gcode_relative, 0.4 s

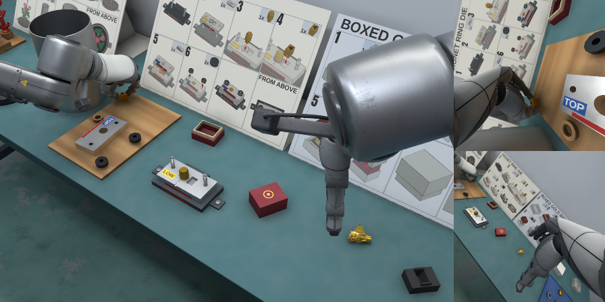R 384 -411 282, 0 0 -100, 100 0 0, 104, tips 9 -10 133, 25 112 135, 7 113 135, -11 113 131. L 783 101 32, 40 31 -86, -68 73 -5, 5, tips 16 -34 134, 19 -65 135, 7 -47 72, -11 -44 64. Base. Camera -11 -396 688, 70 21 -69, 28 -96 -1

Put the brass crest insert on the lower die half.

T2 G91 G1 X-18.9 Y-21.8 Z44.3 A0.0 B0.0 C2.6 S0.0
T2 M100 (thumb) 1.1 0.2 0.4
T2 M100 (middle) 0.0 -1.1 -2.8
T2 M100 (ring) 0.0 -0.6 -1.9
